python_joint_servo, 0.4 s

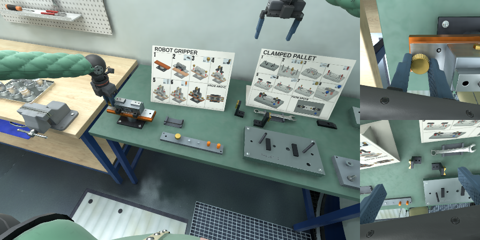R joints 92 42 -80 88 -89 101 -134, 874 -249 1248, 0 0 -100, 0 -100 0, 110. L joints 98 67 -119 108 86 -68 21, 696 449 953, 0 0 -100, -35 -94 0, 26. Torso joints 791. Base. Head 8 49. Camera 142 13 1545, 64 10 -77, 15 -99 0
right.servo_j([1.612, 0.735, -1.398, 1.537, -1.553, 1.767, -2.336])
right.gripper.move(0.110)
left.servo_j([1.712, 1.164, -2.084, 1.889, 1.497, -1.182, 0.372])
left.gripper.move(0.026)
torso.move(0.791)
base.move(0.000, 0.000, 0.000)
head.move(0.148, 0.861)

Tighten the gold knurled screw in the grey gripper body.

right.servo_j([1.587, 0.735, -1.377, 1.541, -1.571, 1.771, -2.335])
left.servo_j([1.687, 1.162, -2.068, 1.880, 1.490, -1.178, -0.485])
left.gripper.move(0.000)
torso.move(0.799)
head.move(0.148, 0.860)
